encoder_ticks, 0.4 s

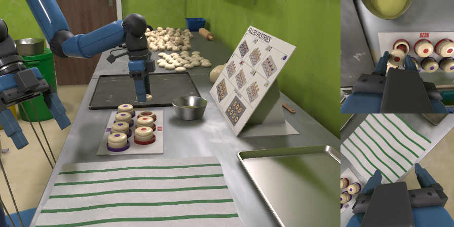R joints 45 -3 132 9 -96 -13, 395 -479 171, 50 -27 -82, -48 -88 0, 94. L joints -27 22 89 -2 -107 19, 531 -1 84, 9 0 -100, -12 -99 -1, 47. Torso joints 702. Base. Camera 681 -1099 456, -5 93 -37, 100 5 -1
2558,2014,3555,2151,957,1906,94,1745,2304,3060,2023,833,2265,47,702,0,0,2048

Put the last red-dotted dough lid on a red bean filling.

2558,2014,3554,2152,957,1905,94,1734,2332,2997,2032,856,2279,47,702,0,0,2048
